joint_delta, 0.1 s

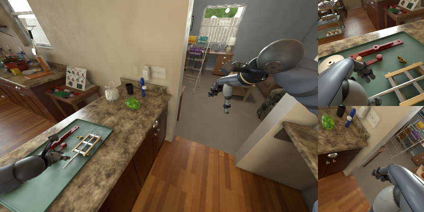R joints 85 69 -50 122 -102 98 -133, 465 -299 1257, 0 0 -100, 100 0 0, 96, tips 15 -12 123, 21 106 124, 4 106 125, -13 107 122, -28 104 102. L joints 62 87 -90 122 24 -63 135, 469 443 975, 40 -19 -90, -42 -91 0, 38, tips 15 -20 124, 23 -73 125, 6 -74 125, -10 -40 66, -22 -39 60. Torso joints 787. Base. Camera 136 -11 1512, 79 -10 -61, -12 -99 0

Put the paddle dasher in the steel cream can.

R500499500499500500500500 L498496499495498502502495t500495500i500504500m500505500r500500499l500500500 B500500500
